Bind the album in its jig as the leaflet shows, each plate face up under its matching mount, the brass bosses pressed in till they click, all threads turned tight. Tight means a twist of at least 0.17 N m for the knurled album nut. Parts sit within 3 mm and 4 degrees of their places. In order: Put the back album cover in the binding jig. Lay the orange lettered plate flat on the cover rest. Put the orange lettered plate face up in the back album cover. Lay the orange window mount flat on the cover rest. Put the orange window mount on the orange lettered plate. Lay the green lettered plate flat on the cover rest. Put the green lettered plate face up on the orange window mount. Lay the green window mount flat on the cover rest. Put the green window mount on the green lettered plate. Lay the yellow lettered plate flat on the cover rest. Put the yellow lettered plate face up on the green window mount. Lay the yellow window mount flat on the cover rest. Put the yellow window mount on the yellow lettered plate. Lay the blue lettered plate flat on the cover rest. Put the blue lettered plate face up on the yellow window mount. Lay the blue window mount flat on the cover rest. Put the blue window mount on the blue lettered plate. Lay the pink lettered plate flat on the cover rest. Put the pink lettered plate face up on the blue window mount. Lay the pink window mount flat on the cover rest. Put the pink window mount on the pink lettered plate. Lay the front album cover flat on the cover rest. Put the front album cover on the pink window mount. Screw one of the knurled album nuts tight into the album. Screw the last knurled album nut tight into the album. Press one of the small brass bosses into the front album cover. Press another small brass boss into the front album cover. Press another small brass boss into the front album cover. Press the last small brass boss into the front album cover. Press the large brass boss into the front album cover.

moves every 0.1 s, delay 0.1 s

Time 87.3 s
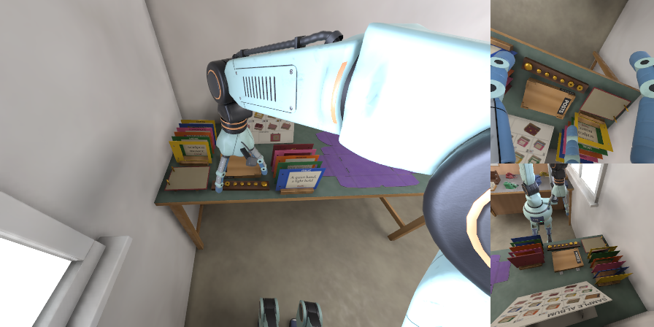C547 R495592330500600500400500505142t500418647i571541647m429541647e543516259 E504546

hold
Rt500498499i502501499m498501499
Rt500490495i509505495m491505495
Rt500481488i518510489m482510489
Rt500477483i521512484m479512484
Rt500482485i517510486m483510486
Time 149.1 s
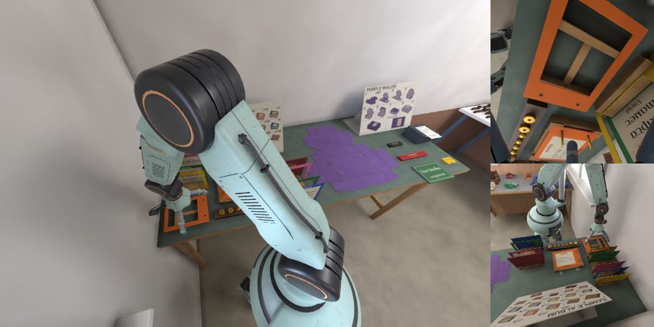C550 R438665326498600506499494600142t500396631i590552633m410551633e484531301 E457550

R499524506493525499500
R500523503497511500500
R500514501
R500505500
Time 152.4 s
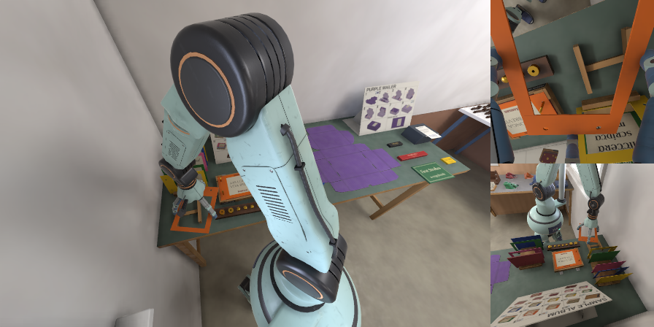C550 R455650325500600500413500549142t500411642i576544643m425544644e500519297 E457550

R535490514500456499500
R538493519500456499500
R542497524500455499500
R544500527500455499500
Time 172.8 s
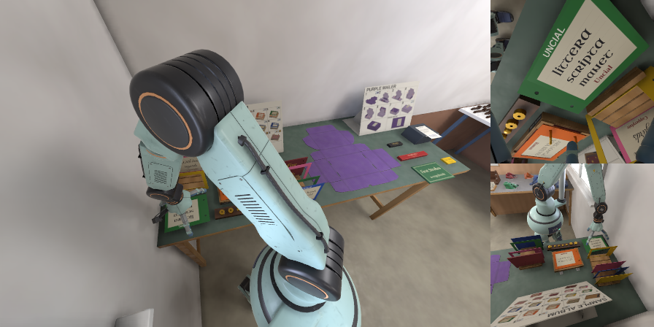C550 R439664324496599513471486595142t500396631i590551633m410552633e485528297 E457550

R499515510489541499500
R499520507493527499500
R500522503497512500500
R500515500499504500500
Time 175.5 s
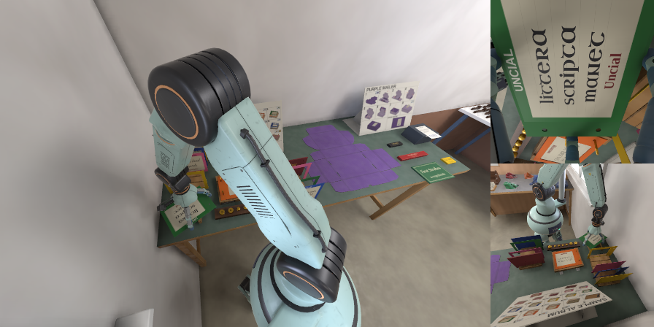C550 R446660326499600500462499593142t500411642i578545642m424544643e490527301 E457550

R519474495499455499500
R520476498500456500500m501498501
R523479501500456500500
R528482506500455499500
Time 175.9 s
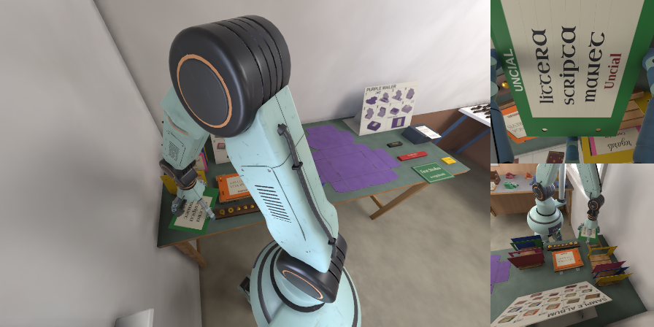C550 R456650325499600500412499547142t500411642i578545642m424543643e501519296 E457550

R531486510500455499500
R534490514499455499500
R538493519499455499500
R542497524500456500500
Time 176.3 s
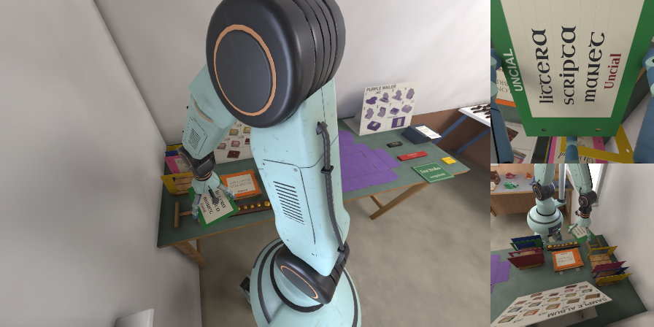C550 R471645331500600499402500481142t500411642i578545642m424543643e511515295 E457550

R544500528500455500500
R543505531501456499500
R542511534501457499500
R535520537500462499500
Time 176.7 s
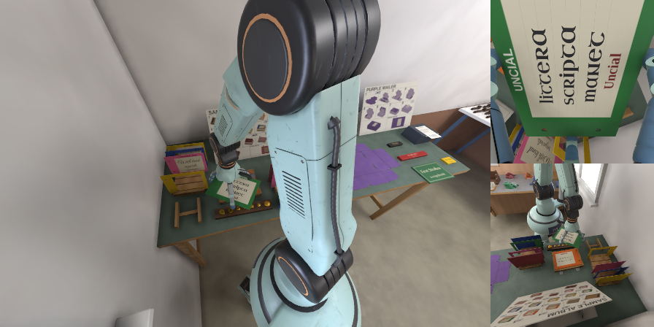C550 R490647345499600499435499424142t500411642i578545642m424543643e516515301 E457550

R527528539500467499500
R516535538501475500500
R508538535501483500500
R503531526501490499500
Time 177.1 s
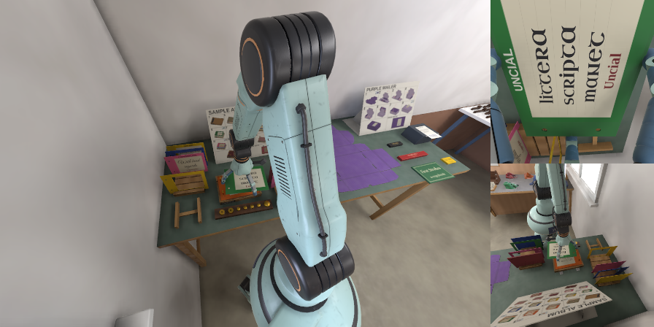C550 R497659359499600499467499405142t500411642i578545642m424543643e514522314 E457550

R500522517501495499500t501504502i497496502m501500501
R499511508501498500500
R499504503
hold
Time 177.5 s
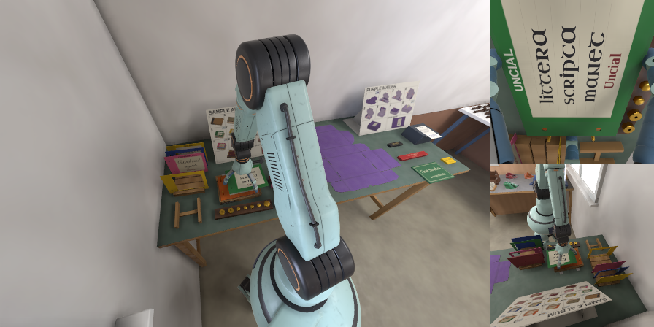C550 R497667366500600499475499403142t500411642i578544642m424544643e512530325 E457550

R500500500501500500500
hold
hold
R493500498
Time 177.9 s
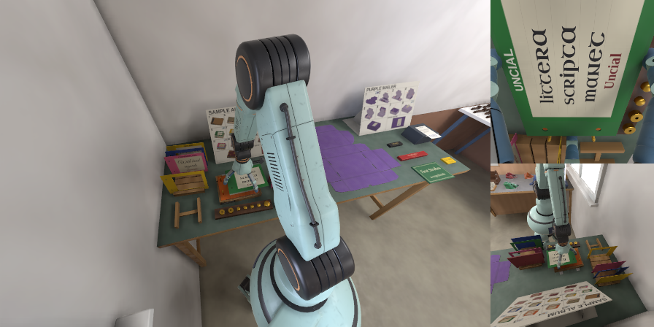C550 R497667366500600500475500403142t500411642i578544642m424544643e512529325 E457550

R486501496
R482501495500501500500
R482500495
R484501496
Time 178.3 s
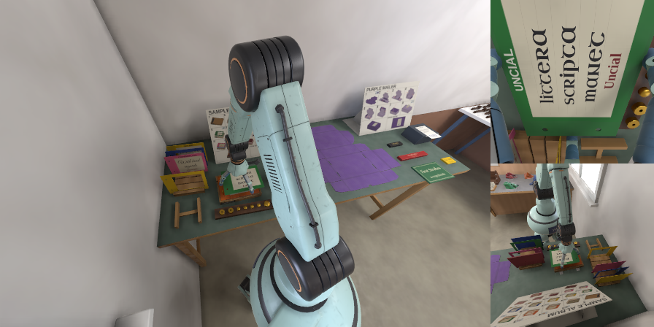C550 R491667364500600500474500403142t500411642i578544642m424544643e509530324 E457550

R487502497500500501500
R492501498
hold
R500500500
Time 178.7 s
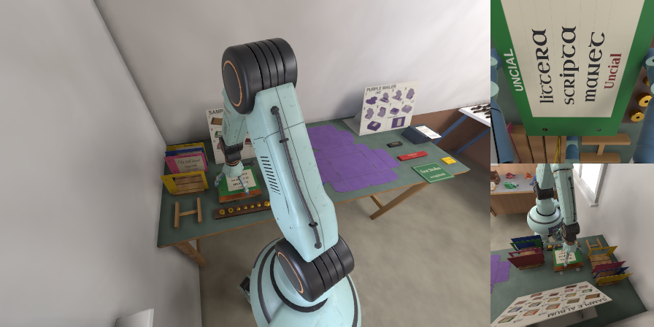C550 R487668362499600500474500403142t500411642i578544642m424544643e506530323 E457550

hold
hold
R500502500
R500505500
R500506501
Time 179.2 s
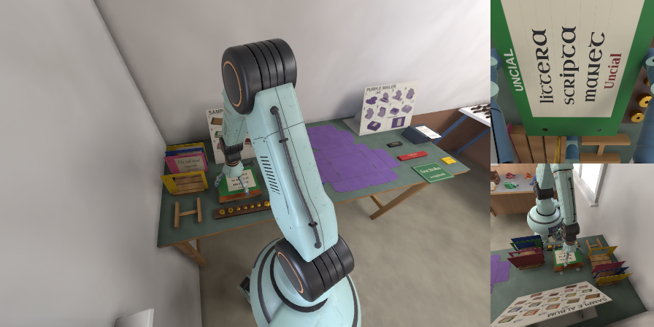C550 R487669362499600500474500403142t500411642i578544642m424544643e506531324 E457550

R501506501
R501505500
R500505499
R500506499
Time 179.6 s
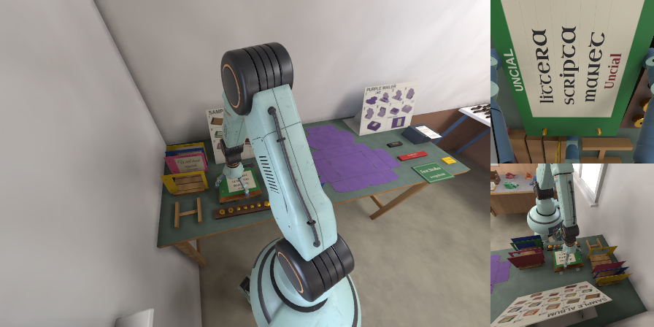C550 R487671363499600500474500403142t500411642i578544642m424544643e506532325 E457550

R500506500
R500505501
R500505500
R500506500
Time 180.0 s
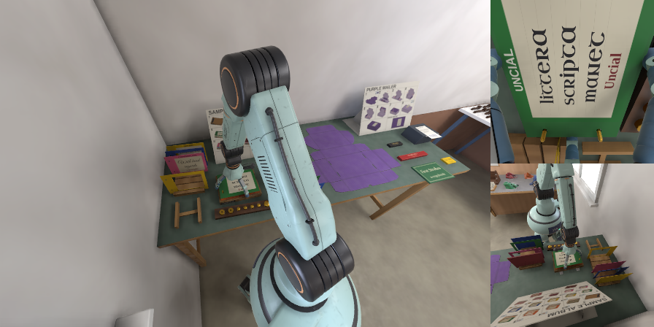C550 R487673363499600500474500403142t500411642i578544642m424544643e505534326 E457550

R500505500
R500503500
hold
Rt501503501i497497502
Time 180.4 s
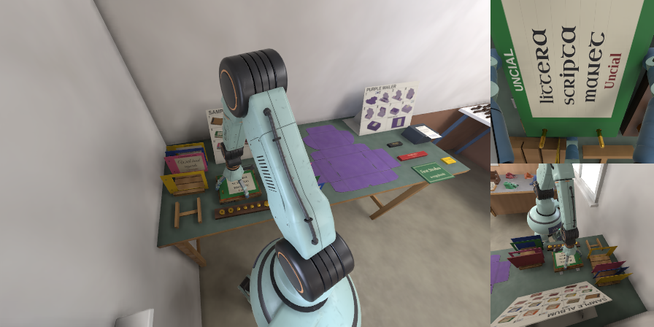C550 R487675363499600500474500403142t500411642i578544642m424544643e504535328 E457550

hold
Rt501502501i498498501
Rt500501500i499500500m501500500
Rt500499499i501501499m499501499
Rt500497498i503502498m496502498
Rt500493495i506503495m493504494
Rt500491494i507504494m492505493
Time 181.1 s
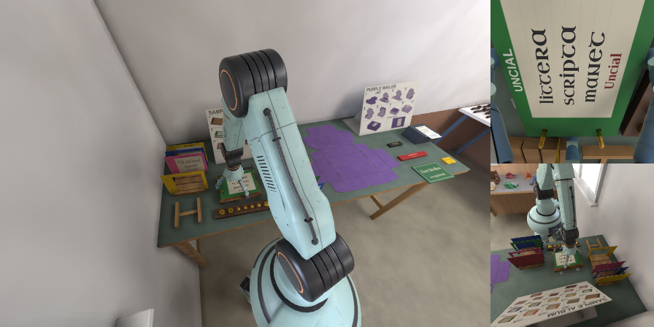C550 R487675363499600500474500403142t500409640i580546640m422545642e504535328 E457550

Rt500494496i505503496m494504495
hold
R500498500
R500491500
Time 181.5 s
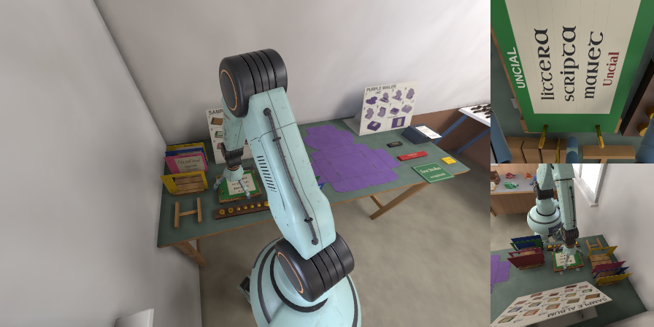C550 R487675363499600500474500403142t500401635i585549636m415549636e504535328 E457550

R500483500
R500477500
R500474500
R500479500
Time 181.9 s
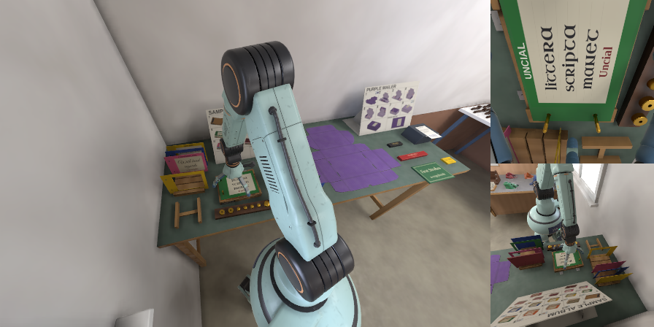C550 R487668363499600500474500403142t500401635i586549636m414549636e506531324 E457550

R500486500
R500493500
hold
hold
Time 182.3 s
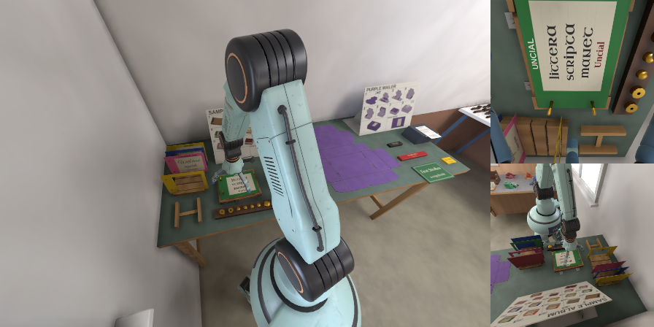C550 R487662362499600500474500403142t500401635i586549636m414549636e509527319 E457550

R506493501500506499500t500502502i498499502m503498502
R514483502500513499500t500512509i489494509m511493509
R521473503500519500500
R527466504500525500500t500513508i488493509m511494508
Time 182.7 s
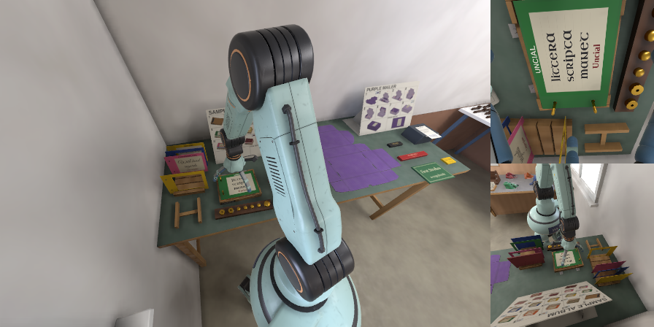C550 R491656363500600500461500408142t500408641i581547640m420546640e513523315 E457550

R531463503500529499500t500511504i488493505m512493505
R533462503500531499500t500509502i487493502m512493502
R535462503500533499500t500506501i489494501m509495501
R537464502500535499500t500503500i490494500m510494500
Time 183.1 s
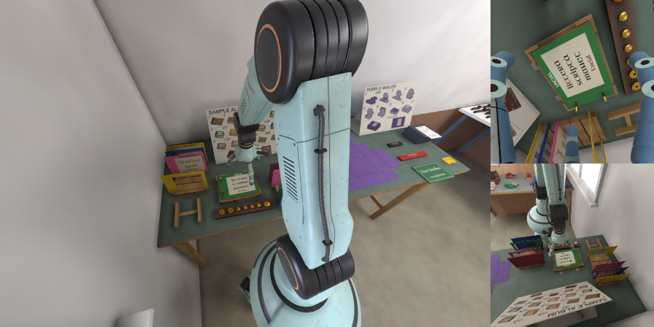C550 R505640365500600501425500434137t500422647i565538647m435537647e523515305 E457550

R539467500499537499500t500504500i490494500m510494500
R540471498499539500500t500509500i490494500m510494500
R541476496500540499500t500510500i490494500m510494500
R540482494500541498500t500510500i490494500m510494500
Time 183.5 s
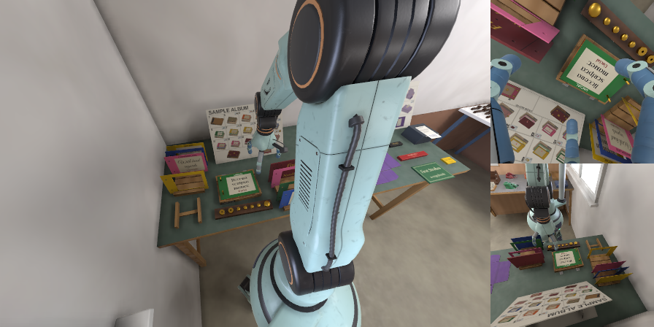C550 R522626365500600501401500485114t500429647i553531647m446531647e529511295 E457550

R540487493500541497500t500509500i490494500m510494500
R538493491499540497500t500508500i490494500m510494500
R537499489500540496500t500509500i490494500m511494500
R536505488500540495500t500509500i490494500m511494500
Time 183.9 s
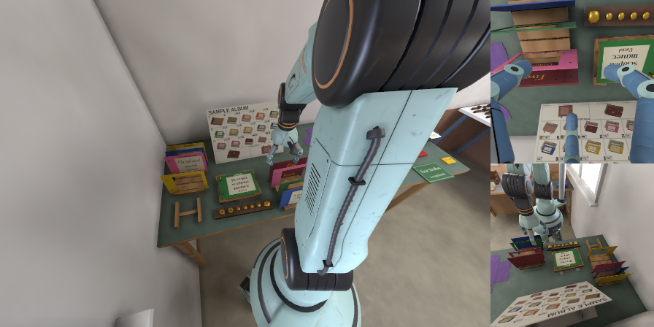C550 R537621362502600500408502540091t500440647i543525647m456525647e531510291 E457550

R534511486501540495500t500510500i490494500m511494500
R533516485501539494500t500510500i489494500m511494500
R529522486501535494500t500511500i489494500m511494500
R522526489501528495500t500512500i489494500m511494500
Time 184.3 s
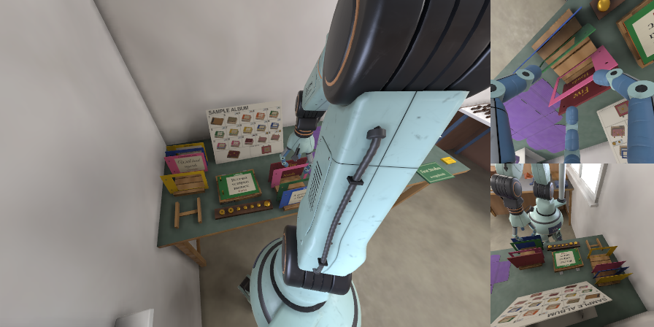C550 R555627355509600497454506589060t500453647i529517647m471517647e534510293 E457550

R512525493501516497500t500512500i495497500m505497500
R505520497t500513500i495497500m505497500
R501511499500501499500t500513500
R500503500t500504499i498499499m502499499
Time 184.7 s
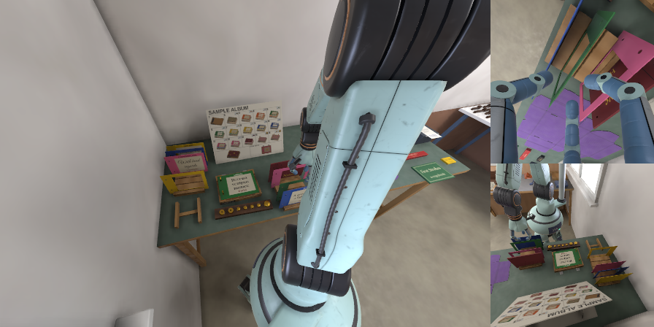C550 R560637353512599496473507596038t500469647i521512647m479512647e536512298 E457550

Rt500509496i487492494m513492494
Rt500505500i499499500m501500500
Rt500510497i490494495m510494495
R500506499t500519492i480488487m521488487
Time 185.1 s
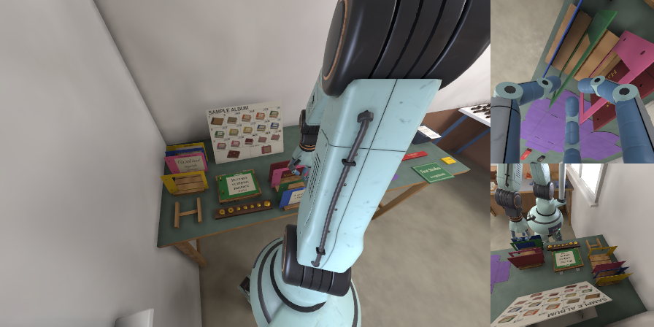C550 R560637353512599496474507596021t500478645i515508645m485508645e536512298 E457550

R500516499499500500500t500499501i505503502m495503502
R499521500
R500521500
R500514500
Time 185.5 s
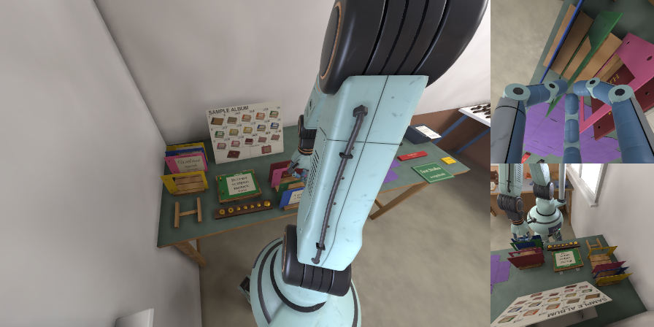C550 R559644353512599495474508596021t500480646i516509645m484509645e537514305 E457550

R500506499
hold
R500500500
Rt500501500i499500500m501500500
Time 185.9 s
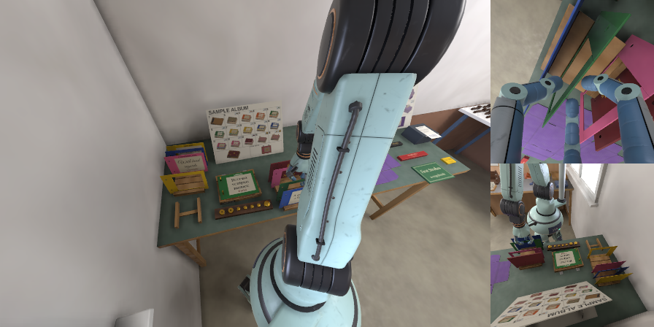C550 R560646352512599495474508596028t500478646i519511646m481511646e537515306 E457550

Rt500504500i496498500m504498500
hold
Rt500504500i496498500m504498500
Rt500504500i496498500m504497500
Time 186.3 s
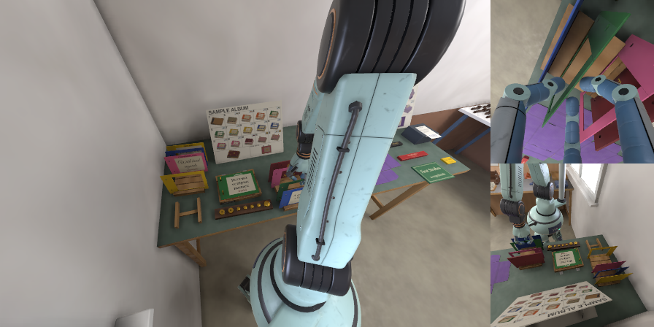C550 R560646352512599495474508596020t500482646i516509647m484509646e537515306 E457550

Rt500504500i496498500m504497500
Rt500504500i496497500m504497500
Rt500504500i496497500m504498500
Rt500504500i496497500m505498500
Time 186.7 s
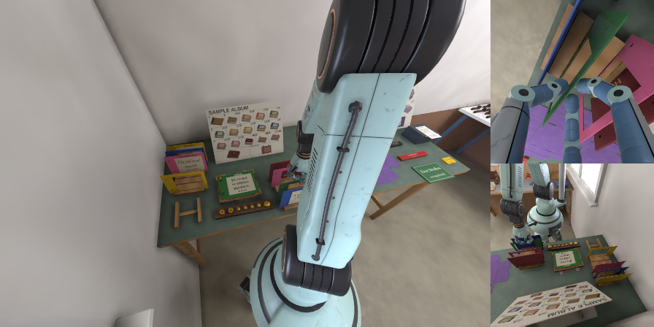C550 R560646352512599495474508596010t500487646i511506647m489506647e537515306 E457550

Rt500504500i495498500m505498500
Rt500505500i495498500m505497500
Rt500499500i495497500m505497500
Rt500503499i497497498m503497498
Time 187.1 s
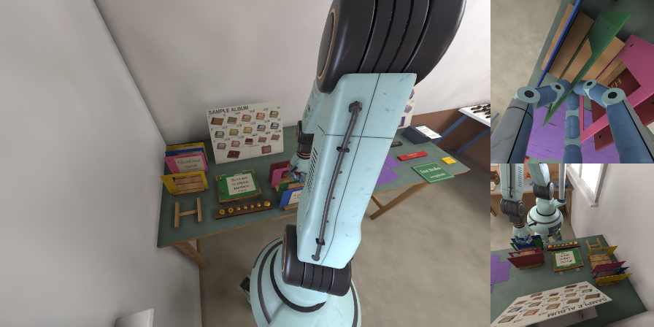C550 R560646352512599495474508596003t500490647i508505647m493505647e537515306 E457550

Rt500508495i491494493m509494493
Rt500513493i485491489m515491489
R500493500t500514493i484491489m516491489
R500482500
R500468501
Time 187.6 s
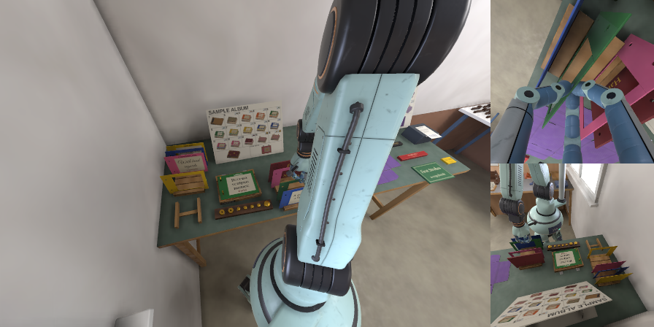C550 R559644352512599495474508596000t500491646i506504646m494504646e537514305 E457550

R500457501
R500449501t500512493
R500443502
R497442502
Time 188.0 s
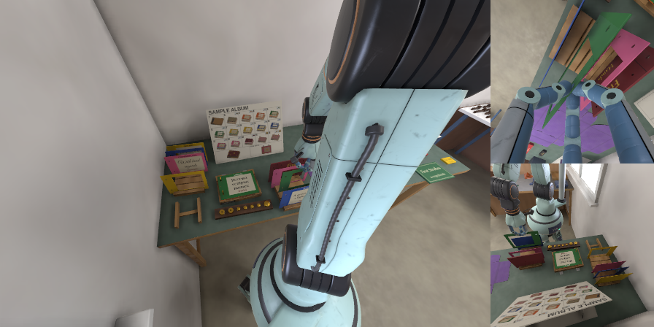C550 R560624353512599496474507596000t500491646i506504646m494504646e534510292 E457550

R493444503
R481449507500497501500
R464459511500493501500
R454469512501491501500
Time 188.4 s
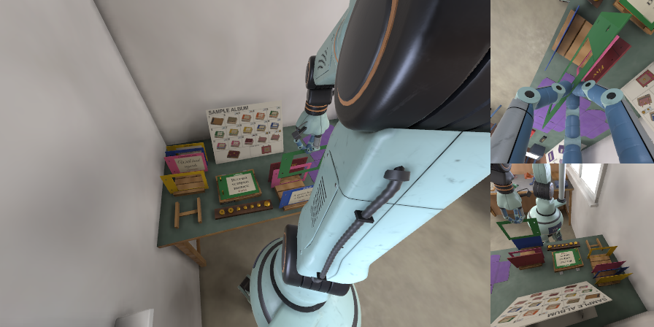C550 R551599356512599497469506595000t500491646i506504646m494504646e531508277 E457550

R449473511502488502500
R446478505503484503500
R442483499504480504500
R442488493505477503500
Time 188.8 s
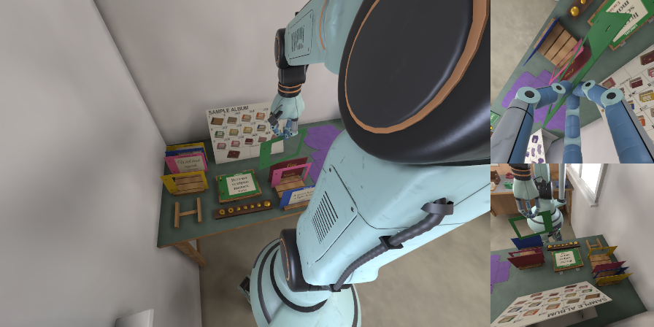C550 R527589357509600504447501585000t500491646i506504646m494504646e532507271 E457550

R442491489505475503500
R441494487506473502500
R441496485507472502500
R441496483507472501500
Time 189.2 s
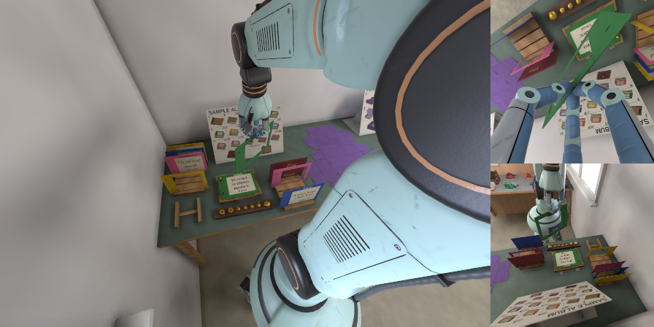C550 R502585352503599516419493558000t500491646i506504646m494504646e536507265 E457550

R442496483508472500500
R442497484508472499500
R442497484508472498500
R442498484509472497500
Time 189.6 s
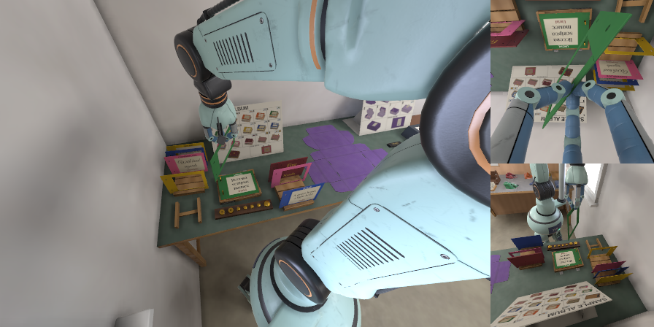C550 R480584346498596527403491524000t500491646i506504646m494504646e540507267 E457550

R441500483510471496500
R444508481512468494500
R447519479514464491500
R456532479516462488500
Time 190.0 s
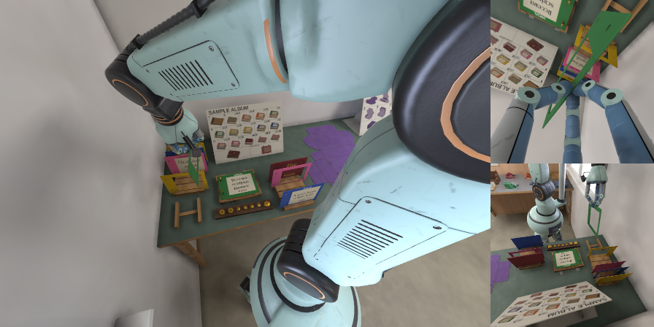C550 R453586337490590543404503471000t500491646i506504646m494504646e534507275 E457550

R466543479518461486500
R477550480519462485500
R485556481519464483500
R489558482519467482500
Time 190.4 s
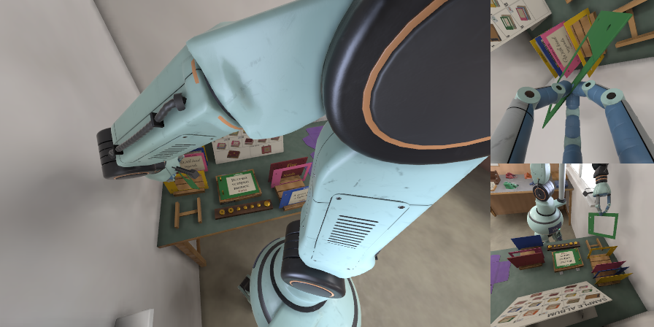C550 R442607329482578560438538431000t500491646i506504646m494504646e523509278 E457550

R490559482519468480500
R490560482521469478500
R491559482521471477500
R492558483520475479500
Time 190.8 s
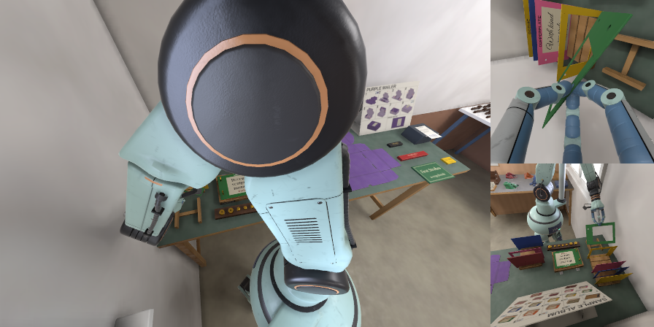C550 R438629323476566571483570430000t500491646i506504646m494504646e504514279 E457550

R493554486517480482500
R495547490512486486500
R498535495506493493500
R501520498502498498500
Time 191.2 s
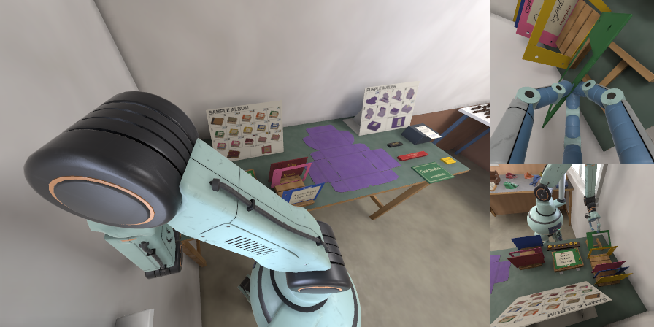C550 R436650318471555578518583448000t500491646i506504646m494504646e476531276 E457550

hold
hold
R500501500
R501506496500499500500t500510495i488492492m512492492
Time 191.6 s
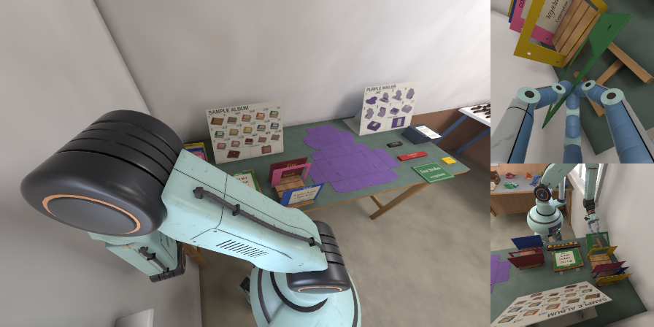C550 R436654318471555578519584449000t500491646i506504646m494504646e471535275 E457550

R503511492t500508496i490493493m511493493
R504514490t500507496i491494494m509494494
R504516490i492494495m508495495
R503517492t500507497i492495495
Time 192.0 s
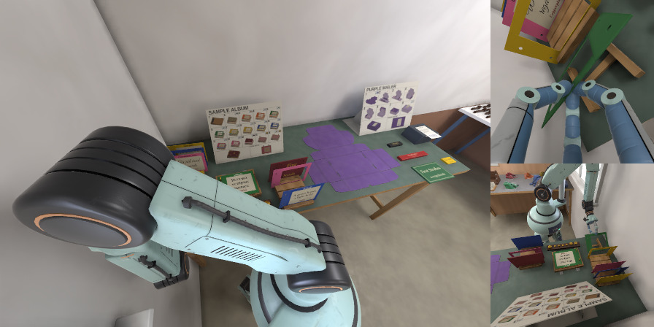C550 R437660314470555578520584449000t500490646i506504646m494504646e466540272 E457550

R503518493t500506497i493495495m507495495
R502517493i493495496m507495496
R502517494
R502519495i494495496m507496496
